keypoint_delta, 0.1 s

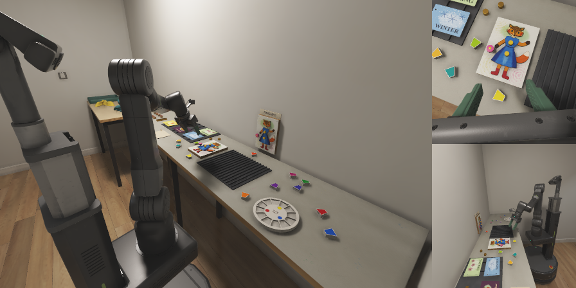R -134 378 1027, 25 86 44, 88 0 -48, 70. Base. Camera 1342, 0 40 91, 100 1 0

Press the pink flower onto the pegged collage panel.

R498499489500500499499500499
